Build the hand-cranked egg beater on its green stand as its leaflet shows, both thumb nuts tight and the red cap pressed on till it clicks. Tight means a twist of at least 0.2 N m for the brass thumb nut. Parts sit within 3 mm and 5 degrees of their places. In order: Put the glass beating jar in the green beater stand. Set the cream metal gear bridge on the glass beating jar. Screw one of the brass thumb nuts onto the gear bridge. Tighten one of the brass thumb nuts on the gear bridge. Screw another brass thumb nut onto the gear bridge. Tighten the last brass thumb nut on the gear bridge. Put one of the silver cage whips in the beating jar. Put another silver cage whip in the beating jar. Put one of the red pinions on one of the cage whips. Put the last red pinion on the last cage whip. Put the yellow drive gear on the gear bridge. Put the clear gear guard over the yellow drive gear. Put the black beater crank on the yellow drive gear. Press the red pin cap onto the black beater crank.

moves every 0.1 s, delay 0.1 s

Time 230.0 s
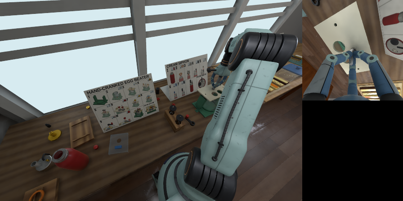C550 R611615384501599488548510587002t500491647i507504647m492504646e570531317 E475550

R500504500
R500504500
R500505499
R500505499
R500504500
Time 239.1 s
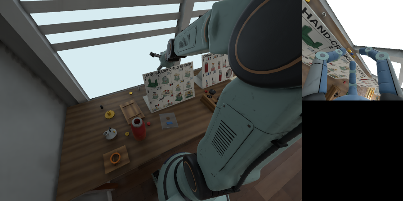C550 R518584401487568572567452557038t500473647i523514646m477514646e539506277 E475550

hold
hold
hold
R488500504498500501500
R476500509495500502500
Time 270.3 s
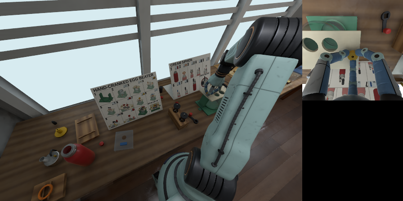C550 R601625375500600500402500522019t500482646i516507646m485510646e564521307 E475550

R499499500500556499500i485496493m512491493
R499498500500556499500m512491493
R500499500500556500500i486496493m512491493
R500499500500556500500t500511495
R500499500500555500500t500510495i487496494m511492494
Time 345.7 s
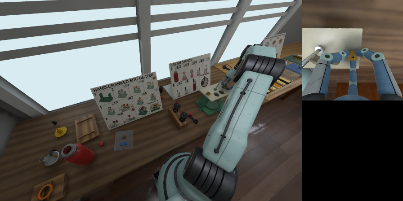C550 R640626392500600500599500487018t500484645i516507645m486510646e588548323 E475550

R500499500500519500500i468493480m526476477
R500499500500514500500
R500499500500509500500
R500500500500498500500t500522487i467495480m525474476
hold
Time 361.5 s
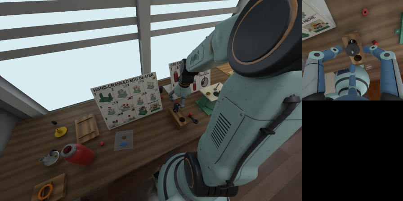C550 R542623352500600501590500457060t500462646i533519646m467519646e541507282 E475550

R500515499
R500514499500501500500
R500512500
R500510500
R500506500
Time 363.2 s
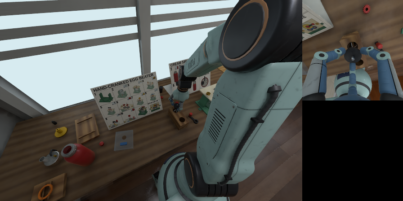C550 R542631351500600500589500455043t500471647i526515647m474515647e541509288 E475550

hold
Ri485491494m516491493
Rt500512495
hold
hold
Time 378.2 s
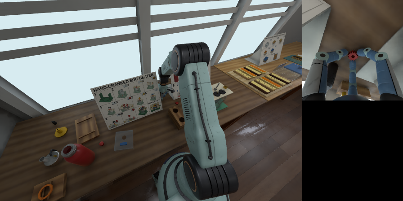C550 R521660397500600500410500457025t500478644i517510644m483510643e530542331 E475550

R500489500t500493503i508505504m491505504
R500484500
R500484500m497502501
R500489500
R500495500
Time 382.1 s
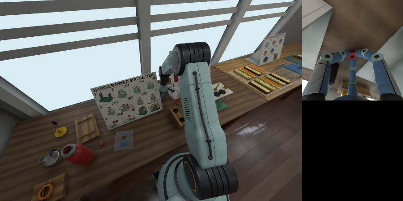C550 R521658397500600500410500457016t500484646i514508646m487508646e530541330 E475550

R504475492
R507471486
R509470481
R509471480
R510475483
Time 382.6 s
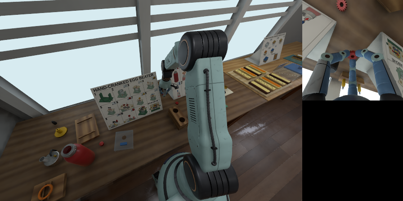C550 R525644390500600501410500457016t500484646i514508646m487508646e533531321 E475550

R515481489
R523485495
R535483496
R546479494
R553478493
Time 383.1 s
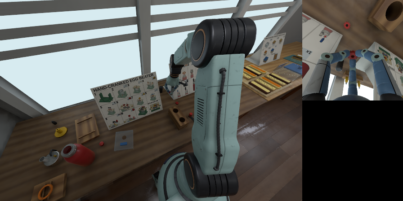C550 R536634386500600500410500457016t500484646i514508646m487508646e538523313 E475550

R557478493
R558479493500501500500
R558479493
R557481493
R558481493500501499500
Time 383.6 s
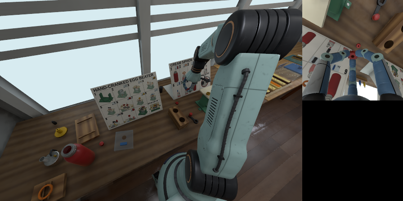C550 R566622382499600501409499458016t500484646i514508646m487508646e550518306 E475550

R559482493
R560483492
R559485492
R559487493500501499500
R552496494
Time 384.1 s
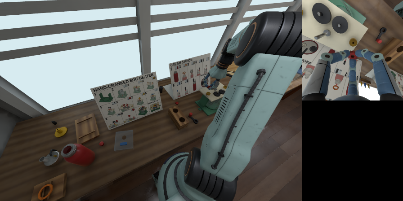C550 R601612377499600501409500459016t500484646i514508646m487508646e561519305 E475550

R542504495
R527512496
R512515499
R503510500
hold
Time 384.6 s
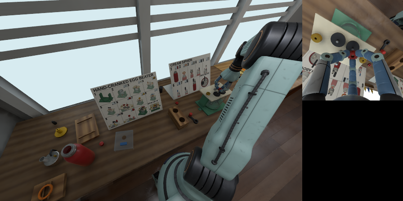C550 R617616376500600501408500460016t500484646i514508646m487508646e571523307 E475550

hold
hold
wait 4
R500502499
R500503499
R500504499
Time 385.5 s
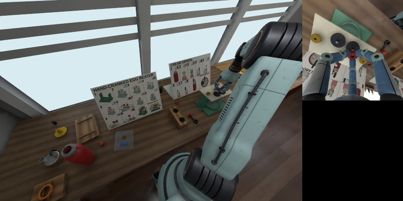C550 R617616375500600501408500460016t500484646i514508646m487508646e571523307 E475550

R500505500
R500506500
R500506500
R500505500
R500505500
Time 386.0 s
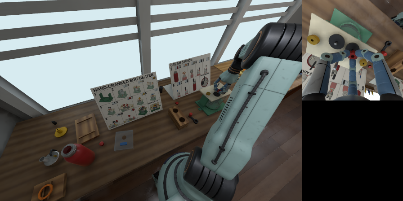C550 R617619375500600501408500460016t500484646i514508646m487508646e571524308 E475550

R500506500
R500506500
R500505500
R500505500
R500505500
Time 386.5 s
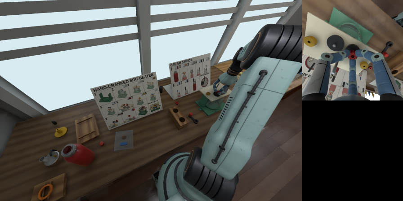C550 R617622375500600501408500460016t500484646i514508646m487508646e572525309 E475550

R500505500
R500506500
R500505500
R500500500
hold
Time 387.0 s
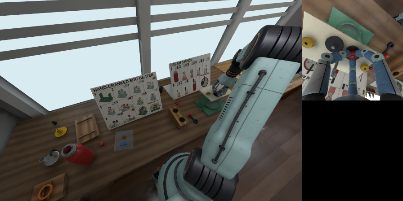C550 R617624375500600501408501460016t500484646i514508645m487508646e572525310 E475550

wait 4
Ri492495496m508495496
Rt500503499i496498498m504497498
Rt500499500i501500500m499500500
Rt500497500i502501500m498501500
Rt500496500i503502500m497502500
Rt500496500i503502500m497502500
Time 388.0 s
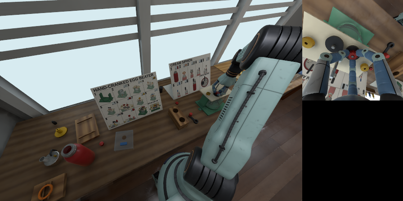C550 R617624375500600501408500460020t500482646i516509646m485509646e572525309 E475550

Rm497502500
Rt500498500i502501500
Rt500498500
Rt500499500
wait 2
R500490500
R498480500500500499500
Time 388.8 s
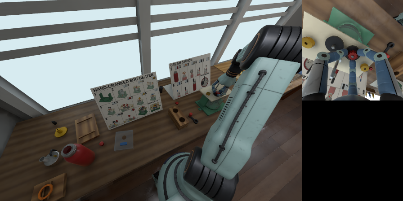C550 R617624375500600501408500460027t500478646i519511646m482511646e572525309 E475550

R489477499504500498500m499501500
R478482499508498496500t500497501i503502501m496502501
R464490499511495495500
R452499500512493494500
R446508501510492495500i502501500
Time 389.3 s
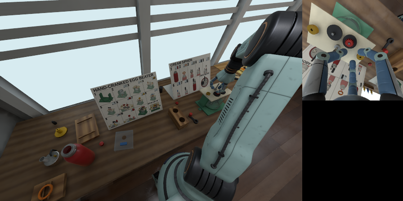C550 R611615375504600509410508458031t500476646i520512646m480512646e563517301 E475550

R446515503507491496500t500499500
R449522504504491498500i501500500
R450527505500491499500
R452530505496491501500
R453533506493491502500
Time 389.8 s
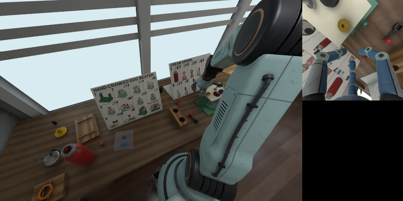C550 R580624377509597523419521445035t500474647i522513646m478512647e551513296 E475550

R456536506490491503500
R459537506488492504500
R468536505488494504500
R477534503490495504500
R487527502494497503500
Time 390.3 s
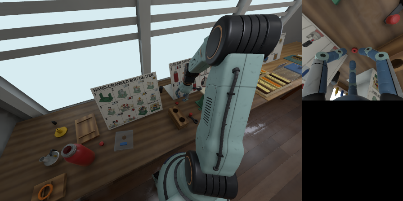C550 R557644380503600506428506431035t500474647i523513646m478512647e547522312 E475550

R495518501
R499509500
hold
R500500500500500500500
hold
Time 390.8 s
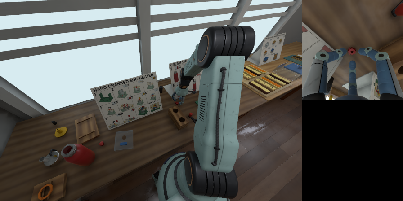C550 R553652380500600500430500429035t500474647i523513646m478512647e546528319 E475550

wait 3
R500502500500506500500
R499504501500512500500
R498505501500515500500
R498505501500517500500
R499506501500517500500
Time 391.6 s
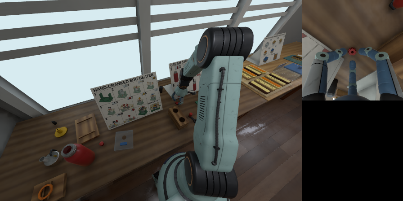C550 R553654380500600500420500440035t500474647i523513646m478512647e546529320 E475550

R499506501500517500500
R499507501500515500500
R499508501500511500500
R499510501500506500500
R499510500
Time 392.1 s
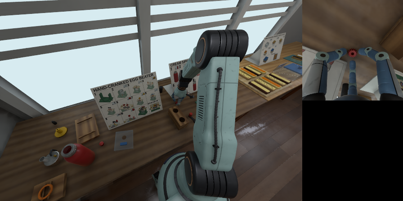C550 R552657381500600500406500465035t500474647i523513646m478512647e546531322 E475550

R500506500
R500502500
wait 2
Rm499501500
R500501500
hold
R500501500
Rt500511500i490495500m510495500
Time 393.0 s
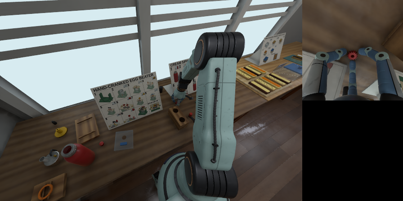C550 R552660381500600500406500466036t500474646i523513646m478513646e546532324 E475550

R500502500t500502499i497498499m503499499
R500502500t500506498i492496497m508495497
R500501500t500509497i489493495m512493495
Rt500509497i490494496
Rm507496497
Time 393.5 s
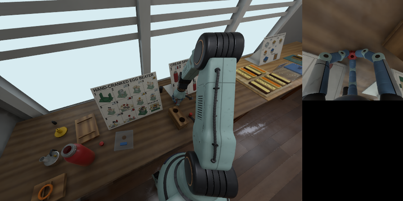C550 R552660381500600500406500466017t500483645i514508644m487508644e546532324 E475550

hold
hold
R501489500
R503477500500502500500t500506498
R512466498500505500500
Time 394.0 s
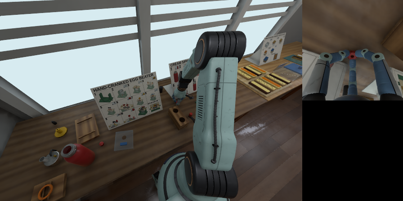C550 R553657381500600500406500467016t500483645i514508645m487508645e546531323 E475550

R522460497500509499500
R532458497500513499500
R539457497500515499500
R541460496500516499500
R544460496500518499500
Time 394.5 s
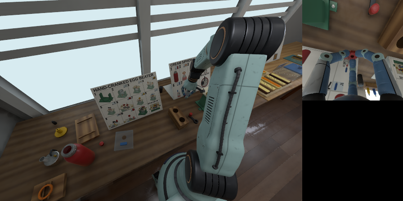C550 R568636379501600501401501487016t500483646i514508645m487508645e550522312 E475550

R546462496500518499500
R546466496500517499500
R548469496500518499500
R550470496500519499500
R552474497500519499500
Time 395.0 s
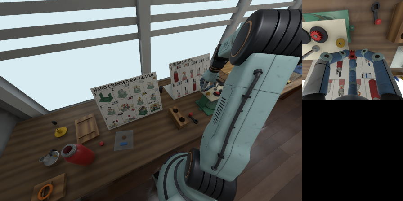C550 R593616377502600501402502521016t500483646i514508645m487508645e558518304 E475550

R554479497500519499500
R555486500500519500500
R554493504500518500500
R545506508499515500500
R533517510499511500500
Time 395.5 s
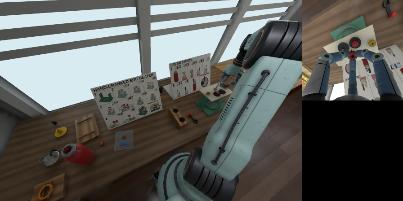C550 R622608377502600500415501553016t500483646i514508645m487508645e571523307 E475550

R518520508500506499500
R508517504500503499500
R502510501
hold
hold
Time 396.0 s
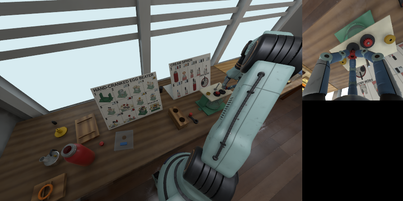C550 R629616380502600499420502560016t500483646i514508645m487508645e578531313 E475550

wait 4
R500500501
R499502503500500499500
R499503503
R499504501i493497497m507495497
R500505500
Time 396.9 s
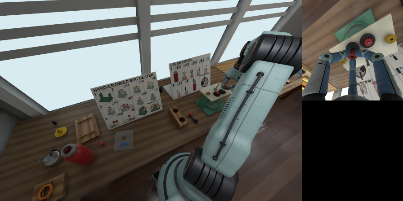C550 R629617381503600499420503560016t500483646i514508645m487508645e578531313 E475550

R500506500
R500506500
R500506500
R500505500
R500505500
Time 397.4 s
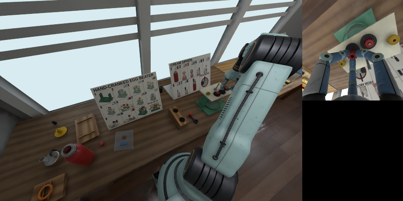C550 R629619381503600499420503560016t500483646i514508645m487508645e578532314 E475550

R500505500
R500506501
R500505501
R500505500
R500505500
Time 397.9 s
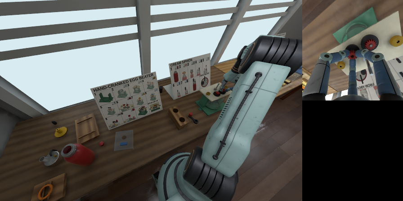C550 R629622381503600499420503560016t500483646i514508645m487508645e578532315 E475550

R500506500
R500504500
hold
R500500500
hold
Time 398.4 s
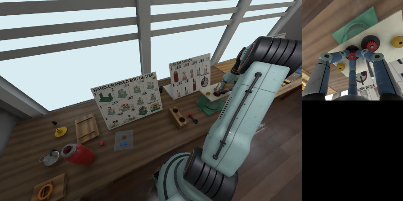C550 R629624381503600499420503560016t500483646i514508645m487508645e579533315 E475550

hold
Rm508496496
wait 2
Rt500504499i496498499m504498498
Rt500501500i499500500m500499500
Rt500498500i502501500m498501500
Rt500496500i503502500m497502500
Ri503502500
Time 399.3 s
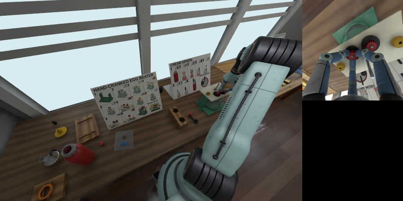C550 R629624381503600499420503560019t500482646i515509645m485508645e579533315 E475550

Ri502501500m498501500
hold
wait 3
R500489500501500500500
R498477499503500499500
R490468496513500494500t500499500i501501501m498501501
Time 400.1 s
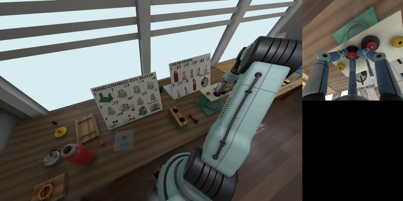C550 R629623381503600500420502560025t500479646i517510645m483510645e578532314 E475550

R479466493524500489500t500493500i507503501m493504501
R463466490530497486500i507504501m493504501
R451473489529493485500i506503501m494503501
R445479490524491487500t500498501
R444483491517490491500
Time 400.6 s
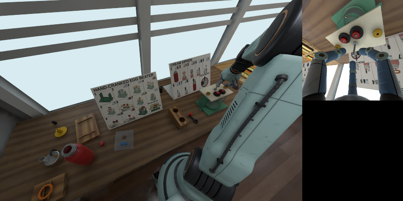C550 R615606379520589540417494555039t500472646i523514646m477514646e558511290 E475550

R444487492510489495500t500499500
R442488492506488496500
R442489493503488498500
R441490493501488500500
R441492494501487501500
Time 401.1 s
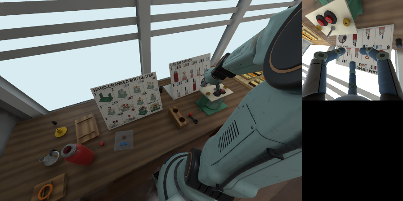C550 R587598375521577560408495538041t500471646i525514647m475514647e543504268 E475550

R441493494501487501500
R442493493501487501500
R441494493501486501500
R440495493501486501500
R441495492500487502500
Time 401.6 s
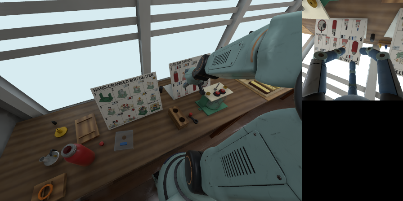C550 R552593371505575566401494513041t500471646i525514647m475514647e540504254 E475550

R440495492500486503500
R440495491500486503500
R446496491500488503500
R452496492500489502500
R465497495500491502500
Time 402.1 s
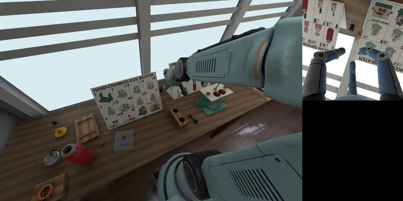C550 R521591366487573567401491490041t500471646i525514647m475514647e544504248 E475550

R476498497500494502500
R488499498
R495500499
hold
hold
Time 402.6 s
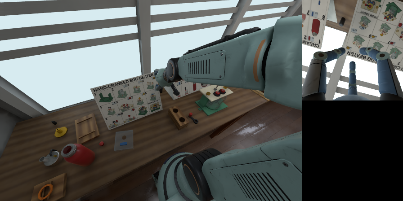C550 R510590364480573565402489481041t500471646i525514647m475514647e546504249 E475550

hold
B500503500
B500508500
B500513500
B500518500
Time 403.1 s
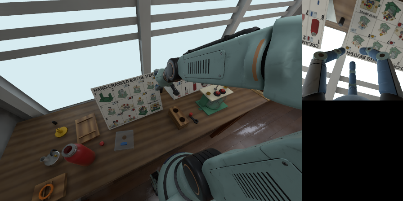C550 R510590364479573565402489481041t500471646i525514647m475514647e545504249 E475550

B500523500
B500528500
B500531500
B500533500
B500535500
